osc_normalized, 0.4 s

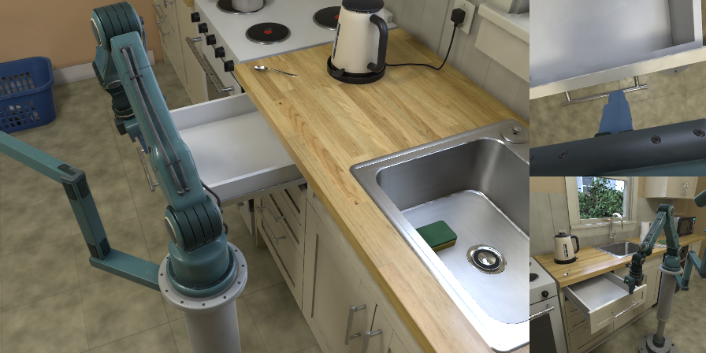R 311 338 896, 12 -13 -98, -71 -71 0, 0. Camera -512 -380 1731, 67 31 -67, 40 -92 -3

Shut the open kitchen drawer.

[-0.005, 0.023, -0.266, 0.000, 0.000, 0.000, 0.97]
